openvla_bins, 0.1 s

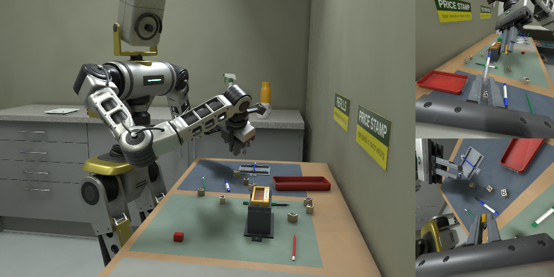R 83 34 1184, 2 67 74, 68 54 -50, 11. L 128 19 1335, 19 45 -87, -97 23 -10, 13. Base. Camera 1262, 0 -98 -20

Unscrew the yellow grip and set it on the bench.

119 139 119 115 127 128 0 131 128 128 131 133 124 0 128 128 128
